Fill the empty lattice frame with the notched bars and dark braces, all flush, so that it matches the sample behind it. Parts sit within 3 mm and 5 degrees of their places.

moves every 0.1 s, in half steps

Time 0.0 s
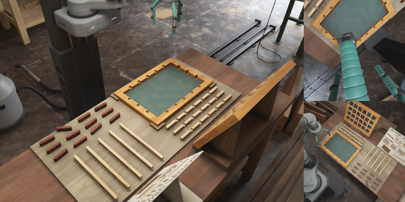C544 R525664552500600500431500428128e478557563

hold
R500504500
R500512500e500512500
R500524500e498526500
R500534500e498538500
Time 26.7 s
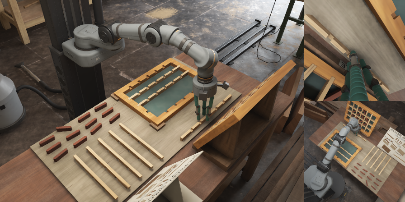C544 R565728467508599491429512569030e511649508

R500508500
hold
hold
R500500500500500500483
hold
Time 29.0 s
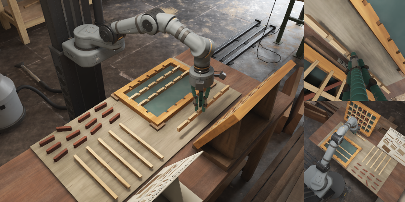C544 R559718472508599492429512569020e507635513

R424494573505500510500
R421498576507500509500
R421500576507500509500
R423502575507500509500
R430504569507500509500
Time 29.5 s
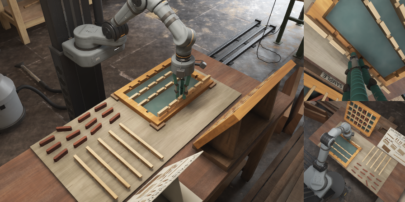C544 R540717490503600495428505569020e496617528

R439506556
R455512540503502506500
R471514529
R485512515502500504500
R495508507
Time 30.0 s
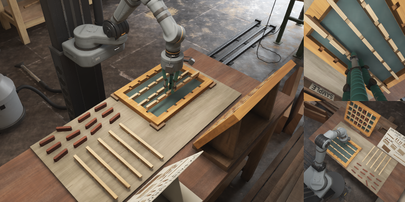C544 R528720502499600497428501570020e492612534

R498506500
R500502500
hold
hold
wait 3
R500502500
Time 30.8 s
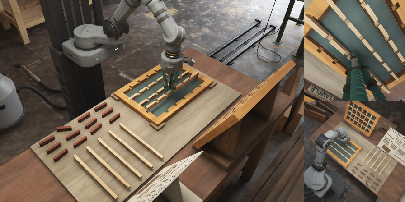C544 R527721502498600498428500570020e492613534

R500504500
R500506500500500498500
R500508500
R500508502
R502508502
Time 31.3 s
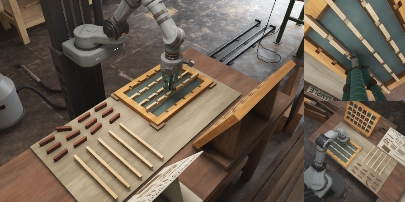C544 R527722502499600498428501570020e493613534

R502508502
R500508500
R500508500
R500510500
R498510498502500500500
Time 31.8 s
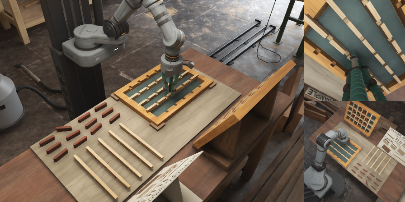C544 R528725502499600498428500569020e494614533

R498510500
R500510500502500498500
R500510500
R500508498
R500508500
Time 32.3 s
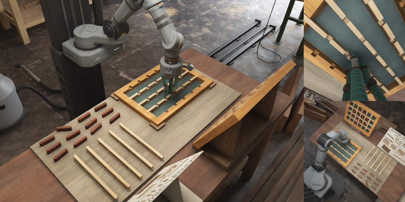C544 R528728502500600499428500569020e494615531

hold
hold
hold
R500502500500500500514
R500502500500500500510
R500500500
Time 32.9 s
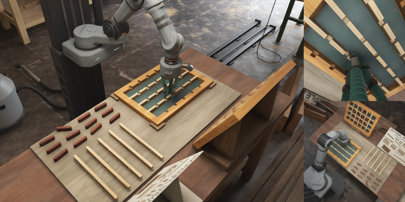C544 R528728502500600499428500569025e495616531

hold
hold
hold
R500490500
R500480498
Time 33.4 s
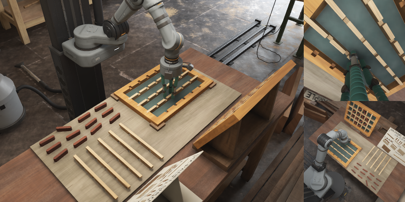C544 R528727502500600499428500569030e494615531

R495470492500494500500
R488466483500486500500
R477472466500478500500
R467482451502472500500
R465490445502466500500
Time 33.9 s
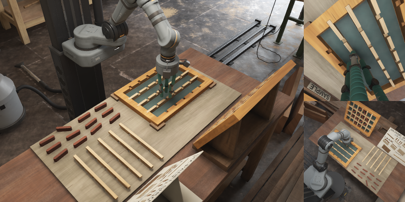C544 R523720495500600499418501558030e489612529

R467496445500464500500
R467498449500462502500
R468500453500464502500
R470500453500464500500
R470500453500464500500
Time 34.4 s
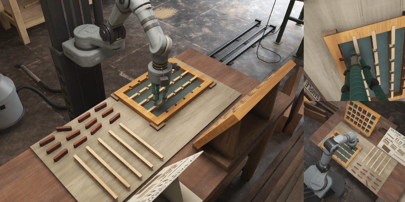C544 R514719480500600500403500523030e484613519

R470500455500464500500
R472500454500464500500
R472500456500464500500
R472500456500462500500
R472500456500462500500
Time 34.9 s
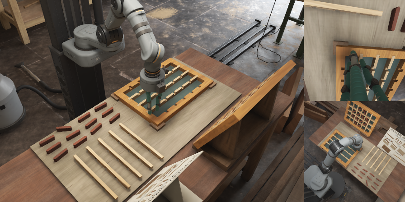C544 R506719468500600500401500488030e479614510

R472500456500464500500
R470500455498464500500
R470500453498464500500
R469500451500464500500
R467502451500464500500
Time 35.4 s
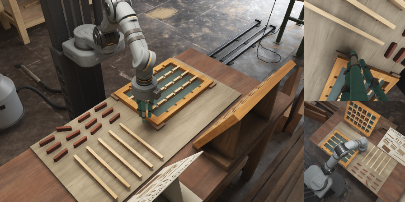C544 R498719455500600500410500456030e474617501

R465502447500462500500
R465502447500464500500
R467504447500468500500
R469508451500472500500
R474510460500480498500
